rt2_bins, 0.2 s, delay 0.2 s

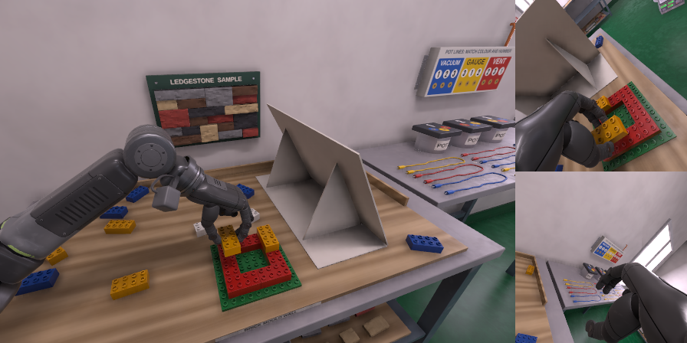R 450 -367 360, 49 -18 -85, 80 -30 52, 51, tips 15 14 124, 24 79 125, 7 80 125, -10 40 66, -21 39 60. L 506 76 100, 0 0 -100, -36 93 0, 27, tips 15 -25 124, 24 -67 125, 6 -66 126, -10 -41 57, -21 -40 52. Base. Camera 174 3 429, 88 4 -48, 4 -100 -1

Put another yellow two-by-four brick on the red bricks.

0 128 128 128 128 128 128 119 128 128 128 128 128 128 128 128 128 128 128 128 128 128 128 125 103 123 128 129 127 224 128 128 128 128 128 128 128 128 128 128 128 128 128 128 128 128 128 128
